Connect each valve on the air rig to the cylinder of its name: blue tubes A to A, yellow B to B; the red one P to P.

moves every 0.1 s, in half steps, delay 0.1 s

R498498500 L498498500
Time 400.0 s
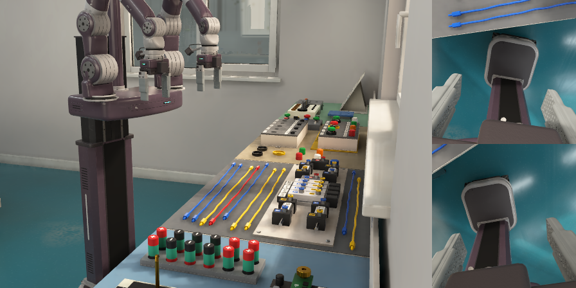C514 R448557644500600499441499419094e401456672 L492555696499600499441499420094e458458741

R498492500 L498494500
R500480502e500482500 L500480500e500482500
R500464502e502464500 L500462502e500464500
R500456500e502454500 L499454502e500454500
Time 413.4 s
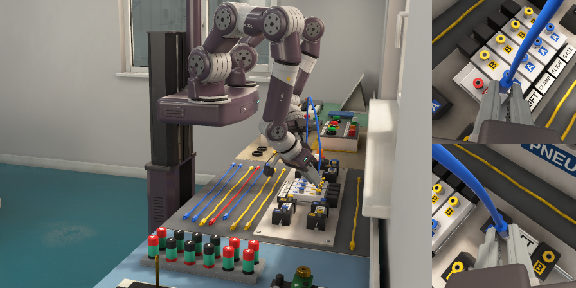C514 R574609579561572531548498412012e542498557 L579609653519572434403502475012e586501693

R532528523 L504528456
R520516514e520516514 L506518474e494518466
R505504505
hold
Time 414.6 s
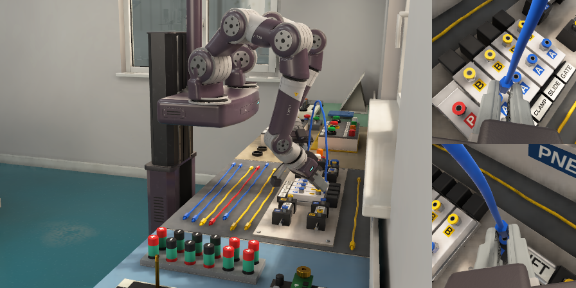C514 R580615584565569534546500411012e548506560 L579615644519568430404500473012e586509683

hold
R499510502501500498500 L501508506
R498520507 L503516512501500498500
R497516505502500500500 L502516510
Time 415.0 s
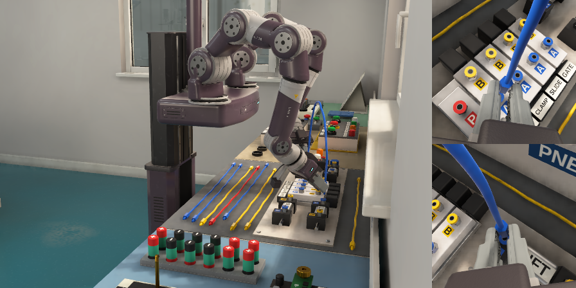C514 R580616584565568534546500411012e548507560 L579617644519568430404500473012e586510683

L501512504
R496504501 L498510500
R497508503 L498510500
R499512502 L498512500
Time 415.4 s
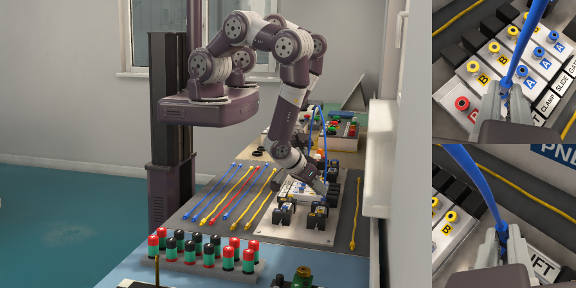C514 R579618585565568535546501411012e548510560 L579619645520569430404501473012e587513685

R500514500 L498514500
R500516500 L499514502
R498518500499502502500 L499518502504500501500
R498520499497500505500 L499522502
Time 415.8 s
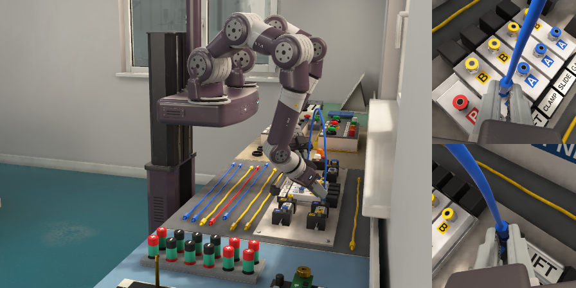C514 R580621585566567535546501411012e549513559 L579622645520568429404501474012e587516685

R496522499 L499524504507500502500
R498524500498502507500 L500526502
R502520501 L500522498
R500520500496500509500 L500522500
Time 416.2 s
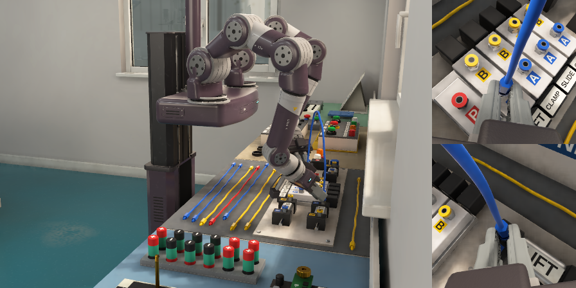C514 R579623585566567534546500411012e549516559 L579624645520568429403502474012e588519685

R498522499 L499520504509500504500
R498522500 L499520502
R500520502 L500518498
R500518502 L500518500
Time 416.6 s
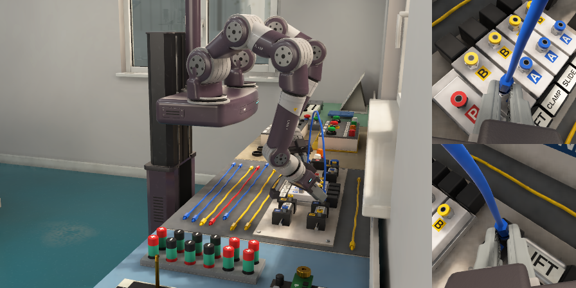C514 R579623585566567534546500411012e549516559 L579625645520568430404502474012e588519685

R500518500 L500516500507500504500
R500510500499500506500 L500508500505500503500
R500502502501500504500 L500500498502500501500
R500496502500500502500 L500494498
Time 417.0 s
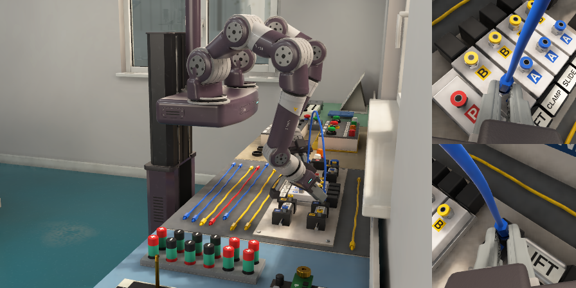C514 R579624585565568534546500411012e549516559 L579625645520569430404501474012e588519685

R502492501500500500500 L501488498500500500500
R502490501
hold
L500488498
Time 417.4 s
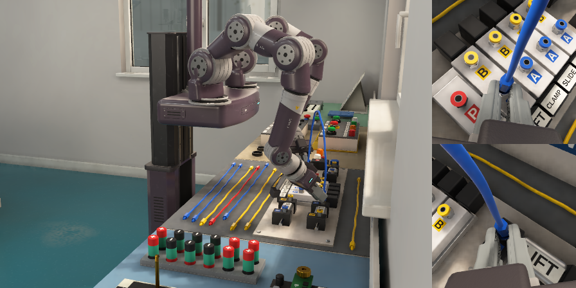C514 R579623585564569534546501411012e549515560 L579625645519571432404500473012e587518684

hold
hold
L500488498493500498500
hold
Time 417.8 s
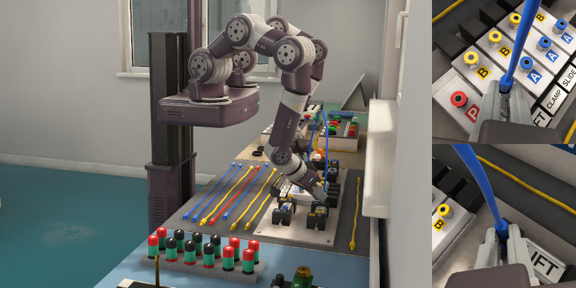C514 R579623585564569534546501411012e549514560 L579625645519571432404501473012e587518683

R500490502503500495510 L500488498493500498510
R500490502503500495509 L500488498495502497509
hold
hold
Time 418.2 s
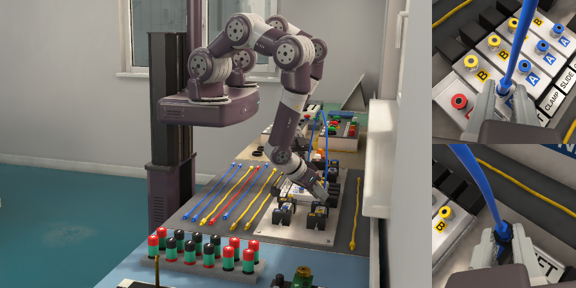C514 R580622585565568534546501411021e549514560 L579623645520569431403501474022e587517684

R498500499 L501500504
R483488488 L496488519
R464474478 L490472542
R450462465498500500500 L488462561504500501500
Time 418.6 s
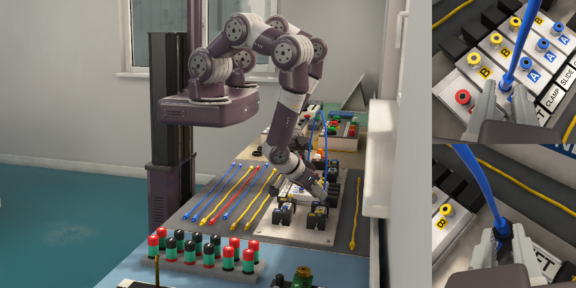C514 R577621583565568535546501411021e548514558 L579622648520569430403501474021e588517687

R444460454495496505500 L491460572509500502500
R451464452490492511500 L496464569521504503500
R461472452487490515500 L505470563532506505500
R469476448486488518500 L514476558538508505500
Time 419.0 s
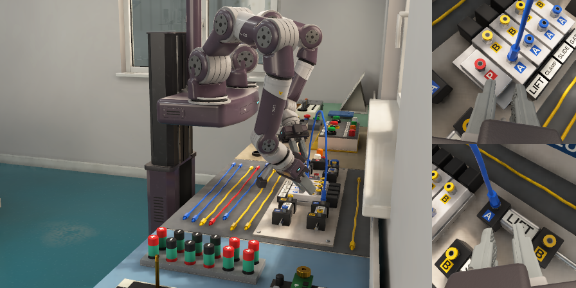C514 R567613574560572533549499413021e537504550 L578614662518576438403502475021e585506702

R473478447485486516500 L520480555538508505500
R480478443483486516500 L527480553538508503500
R485480440483486516500 L538480553540508503500
R492482440483486514500 L547484548539510501500
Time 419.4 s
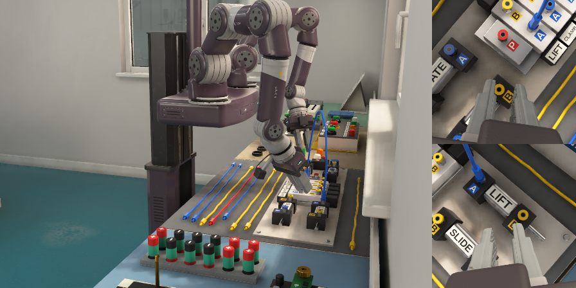C514 R562609562548582530558496418021e532493548 L583610674513590459402506481021e581490699

R499484438482486513500 L556486544539510499500
R507488436481486513500 L563490538539510499500
R512492437479486513500 L570494534539510499500
R517498442477486514500 L573500530540512496500
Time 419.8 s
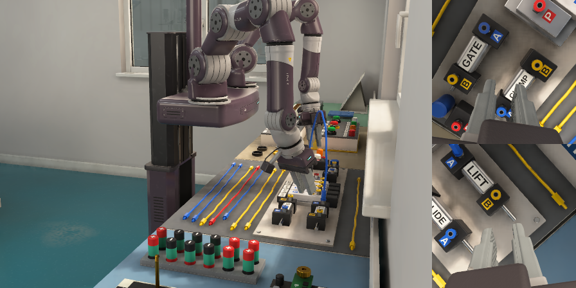C514 R562606549537590523566492426021e532487548 L595607682511598484401510491021e579482693

R520502448474486512500 L574504523539512492500
R524508455470486511500 L572506515537510491500
R528514462468488512500 L568512508537510491500
R530522470466490514500 L562522501537510491500
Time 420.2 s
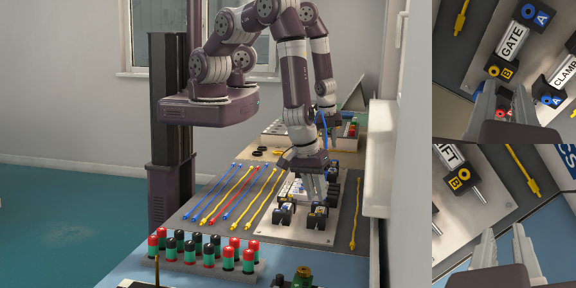C514 R566608538526596508575485435021e536486550 L611609686515598510401515502021e578486685

R530528480466490512500 L554526495533510490500
R530532489464490513500 L545530491530508489500
R526532496464492513500 L538530489528508487500
R525532500464492513500 L532530488526508488500
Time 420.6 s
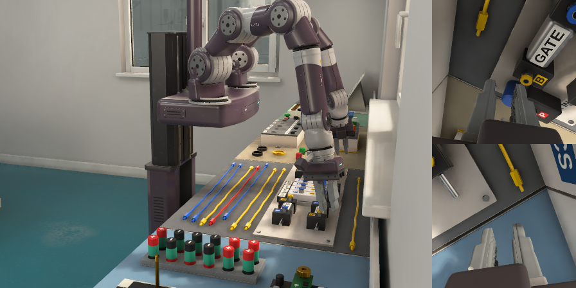C514 R573615533517598486581478446021e545491557 L621615685523592531403520512021e578498677

R526534504464494513500 L527532485524506488500
R524536505462494513500 L525534484522506488500
R524534505464496513500 L523532484520506489500
R522532505464496513500 L521528487520506489500
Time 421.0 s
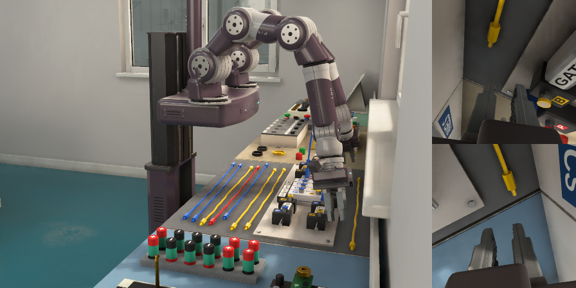C514 R579622533508592461586474456021e552502567 L627622682531584545405524520021e579511669

R520530505464496513500 L519526487520504489500
R519528504462496513500 L518526487518504489500
R521528503464496513500 L516526490516504490500
R523526501470498511500 L518524491512504491500
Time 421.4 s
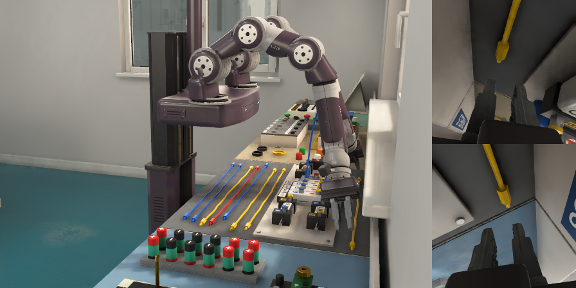C514 R584629533501579439590472466021e560515577 L631628679538575555408527526021e580523663

R522524499479500507500 L520522491509502494500
R514516499488500503500 L513514493
L503504497
L500498500500502498500
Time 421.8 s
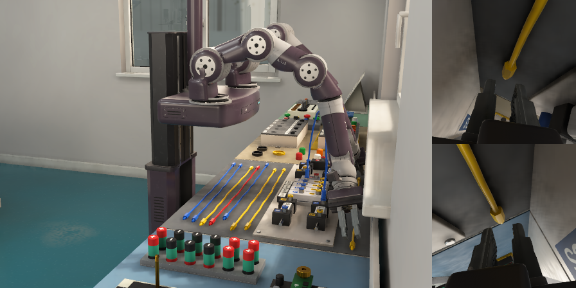C514 R588633533498570429591472470021e565527582 L635632678541570559409529529021e580531660

hold
hold
hold
hold
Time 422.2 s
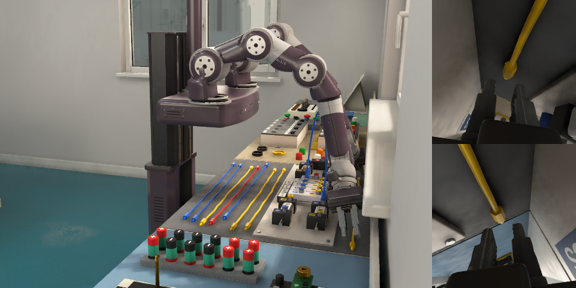C514 R588633533498570429591472470021e565527582 L635632678542570558409530529021e580532661

L498496500
hold
hold
hold
R500502502498498500500 L500502498
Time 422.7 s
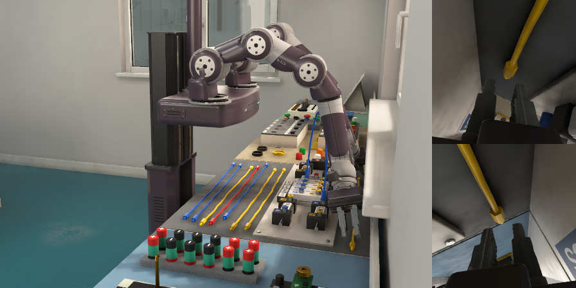C514 R588633533498571429591472470021e565527582 L635632678542570558409530529021e580531661

R503506503 L503506497
R503510503500498500500 L501512498
R500514502 L498516500
R498512500 L498512500500500500500
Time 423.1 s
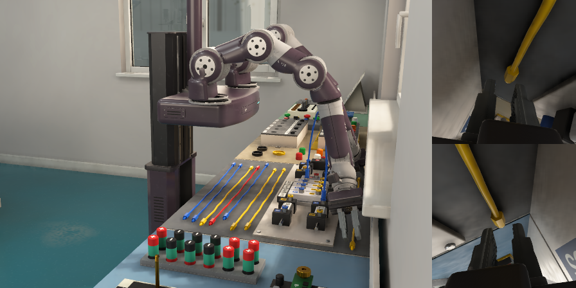C514 R589634533499570429592472471021e565529583 L636633677541570558409529529021e580533660

R496508501500500502500 L497506503500500502500
R489504505502500510500 L489504505502500510500
R477502508507500519500 L479504507507500519500
R471502509508500525500 L473502509508500523500
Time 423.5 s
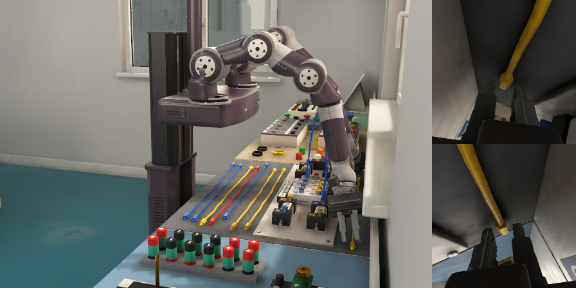C514 R588637533497571429592475471021e565531583 L635635678539571559408526530021e581535660

R473502509508500525500 L471502509508500523500
R481502507 L483500506504500516500
R492500502501500506500
hold
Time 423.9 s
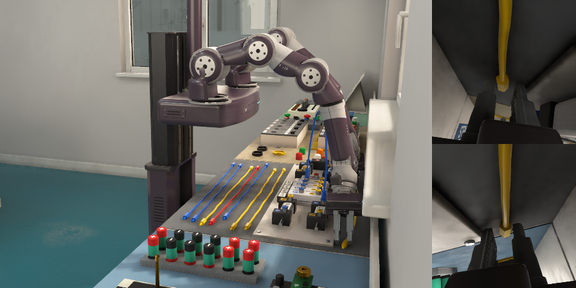C514 R584637535486573433595491470021e566531582 L630636679529573562405511531021e583534659

hold
hold
R498498500500500498479 L498498500500500500479
hold
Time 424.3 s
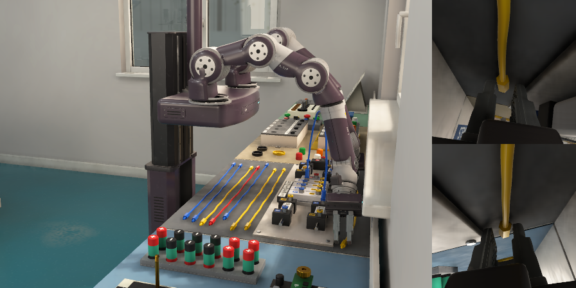C514 R583638535485573433595492470021e566531582 L630636679528573562405511531021e583534659

hold
hold
R495490503502500500500 L496490501498498499500
R489474505505502495500 L490474502493498498500
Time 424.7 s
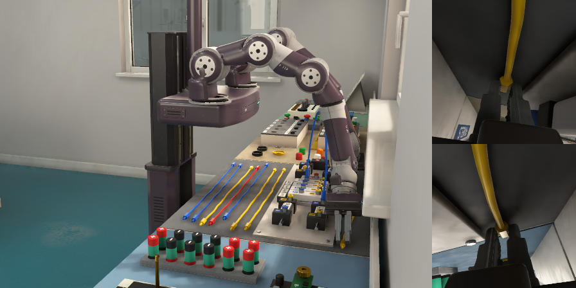C514 R583637535486573433595491470012e566531582 L630636679528573562405511531012e583534659

R487460505512504489500 L486460503485496496500
R485454506518508481500 L486456503474492494500
R487454507523510478500 L486456501468488494500
R490454511525510477500 L486458501466488494500
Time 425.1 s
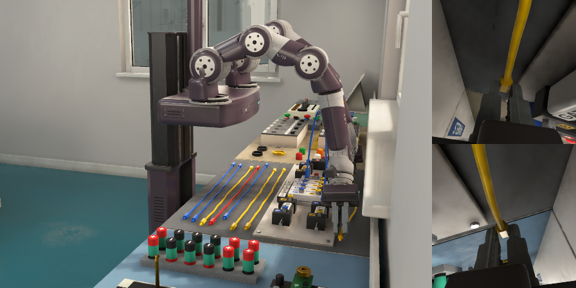C514 R581631536490579439593486467012e564520580 L628630679529578555405517526012e582523662

R491450515525510475500 L486456501466490494500
R490448517525512475500 L486456501466490494500
R490444519525512475500 L484456500464490496500
R493440522525510475500 L485456497464490496500
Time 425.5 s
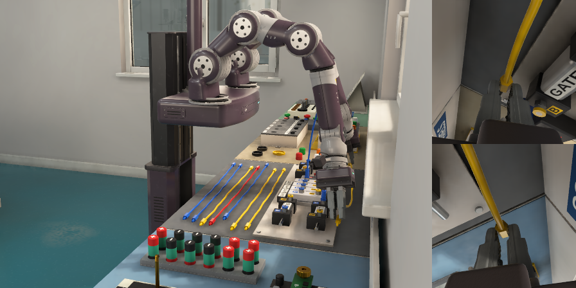C514 R580621539501589454587476457012e557504576 L626621679530588536405527514012e578508670

R494438526525510475500 L485460497464490496500
R494434528525512475500 L485462497464490496500
R498428533525512475500 L483464498465490498500
R499426537525512477500 L481470496465490500500
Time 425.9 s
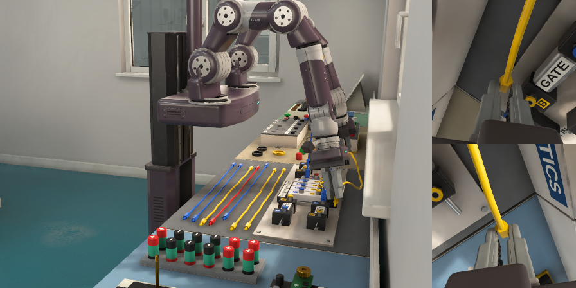C514 R579608544515594470578470445012e545489575 L623612678531594514405531499012e573497679

R500420541525512477500 L483472496463490499500
R501420547525512475500 L482476494463490499500
R505416552525512475500 L482478492463488501500
R503416555525512475500 L479480491466488502500
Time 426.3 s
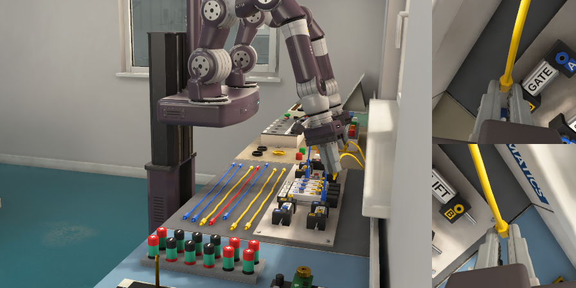C514 R579591553530594484567468433012e534475578 L620606677531595491406529484012e573488686

R505414556527512477500 L479482491466488502500
R506414560527512477500 L479482489465488500500
R505416565527512477500 L478484487465488500500
R505420565529512476500 L478482485466488502500
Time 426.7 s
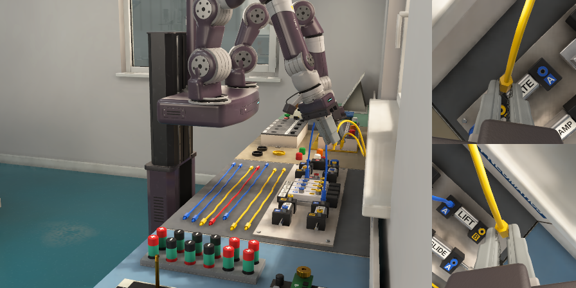C514 R580573565545589497555470422012e524461584 L616603676532590471408522469012e575485693

R503424565530510478500 L476482485466486502500
R500432566530510480500 L476482487466486502500
R492442562533510482500e462474522 L471484491467486502500
R484452553533510484500e465482515 L466484494469486499500
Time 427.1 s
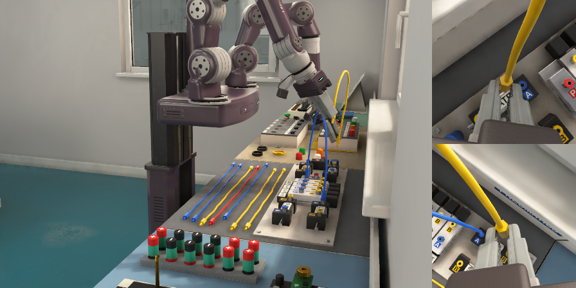C514 R581558578558581509543479412012e512453592 L611599673534581453411511455012e576485699

R475464543533510484500e467488510 L459488500473484498500
R466478531530508489500e474496504 L456494507477486499500
R471488517523506492500e485498499 L465494509484490500500
R485496508e495500497
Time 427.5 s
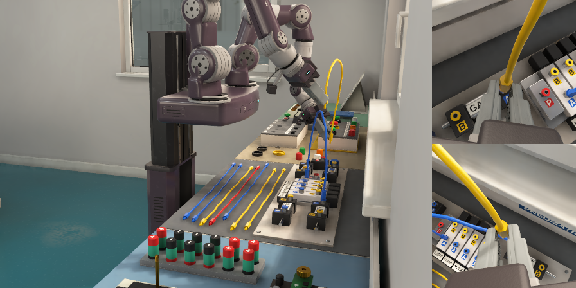C514 R576550588568570522535496406012e505451594 L603597673540570442417502445012e574487706

Re500502498
hold
R500498498
hold
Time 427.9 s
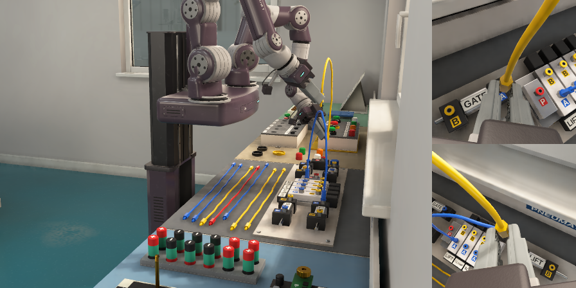C514 R575550589569568525534500406012e505451594 L602597674541568440418500443012e574488708

hold
hold
hold
R498500499
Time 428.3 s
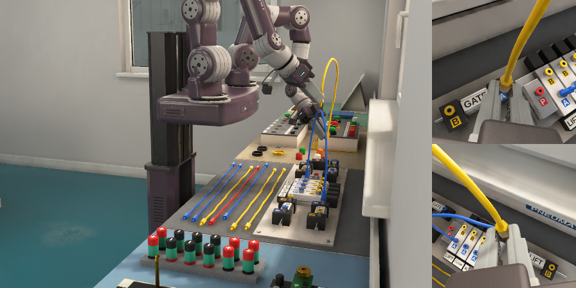C514 R575549589569568525534500406012e505451594 L601597674541568440418500443012e574488708

R496500499
hold
hold
hold
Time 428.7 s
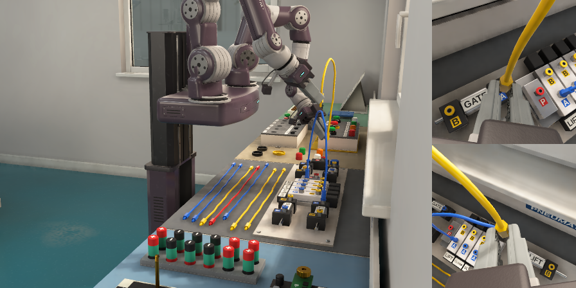C514 R574550589569568524534500406012e504451594 L602597674541568440418500443012e574488708

B497500500
B486500500
B472501500
L488496503500500498500 B458501500
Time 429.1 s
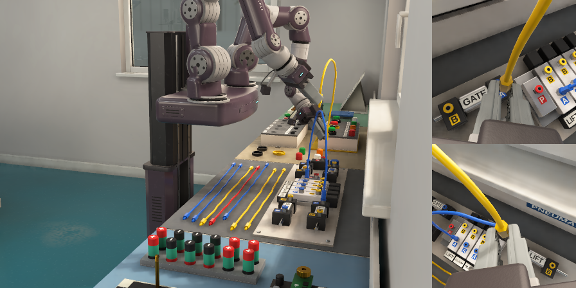C514 R572550589568569525534500406012e502451595 L600597674541569440418499443012e572488709

L486494503 B448502500
B441502500
B438502500
B442501500
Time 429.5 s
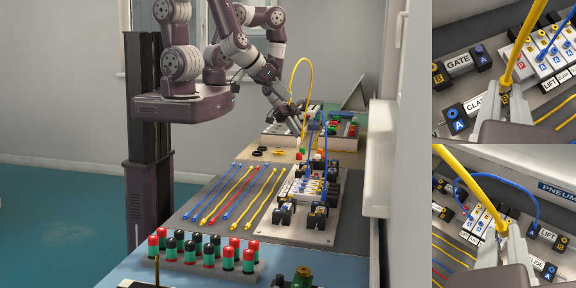C514 R549549598569568524534500406012e482450603 L576597683542568440418500443012e552488716

B448501500
B457501500
B470501500
B485501500
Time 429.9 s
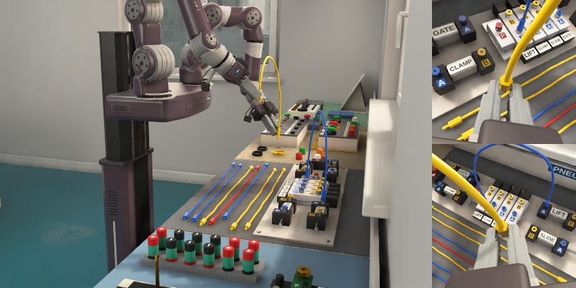C514 R529549605569568524534499406012e462451609 L556596689542568440418500443012e531488723

hold
hold
hold
hold
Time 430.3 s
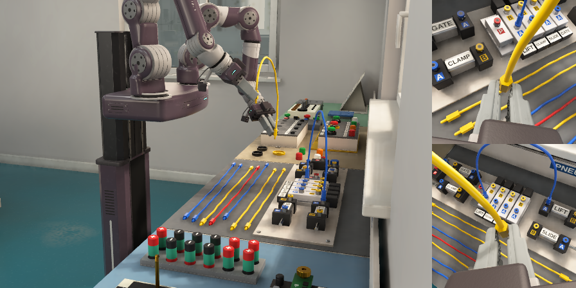C514 R529550605569568525534500406012e459451611 L556597690541568440418500443012e527489724

hold
hold
hold
hold
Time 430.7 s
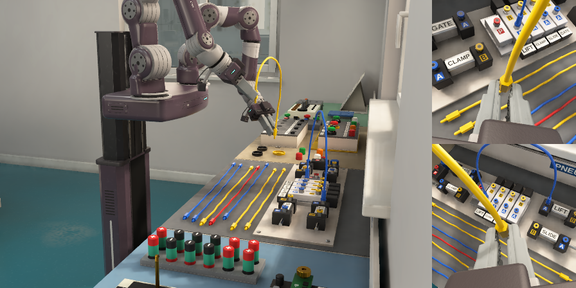C514 R528549605569568524534500406012e458451611 L555597690542568440418500443012e527488724

hold
hold
hold
hold
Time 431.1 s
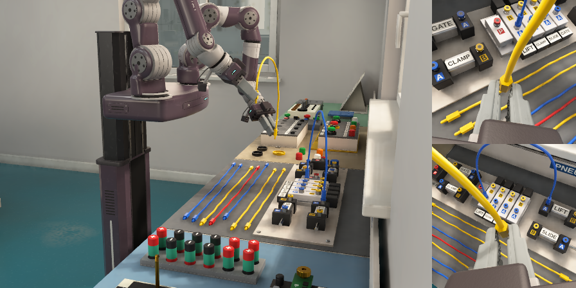C514 R528550605569568525534500406012e458451611 L555597690542568440418500443012e527488724

hold
hold
R510528506502500501500 L515504511
R521560511505500505500e570528465 L530510522
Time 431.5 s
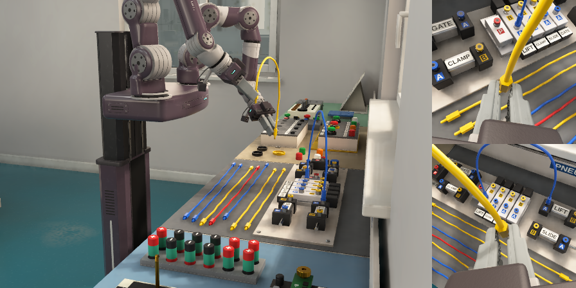C514 R528550605569568525534500406012e458451611 L556597690542568440418500443012e527488724

R534580512505500505500e595542458 L544514526
R540588513505500503500 L552516526
R542592512 L556518526
R542592510502500500500 L555516524
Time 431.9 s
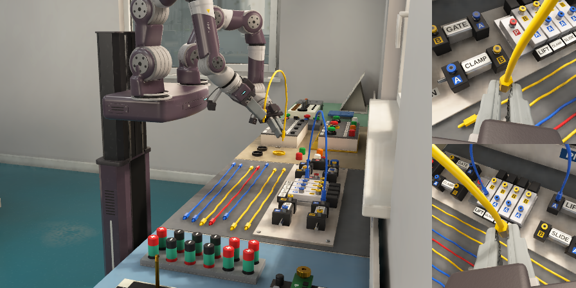C514 R536567608567569528534505406012e476459603 L566600696541568440418500443012e531492728

R541588508 L556516519
R545588506500502498500 L559516514
R550584504499502494500 L564518509
R556584501 L567518506
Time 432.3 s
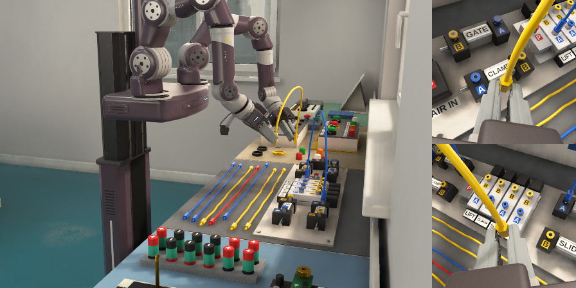C514 R546586610567569528534505406012e493476598 L578604699541568440418500443012e536497729

R562580499497500495500 L572518499
R567574496495500495500 L574520492
R573570495493500498500 L577522485
R577562494494502501500 L577522479
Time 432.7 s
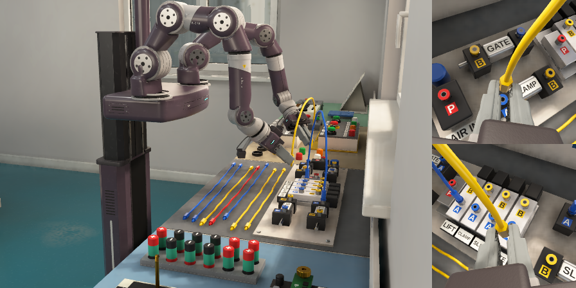C514 R560603609569567527534502406012e506494598 L594609698541568440418499443012e543505727

R577550494 L574520474
R575540494 L569520471502500500500
R563528495 L557518472
R546518495 L541514476
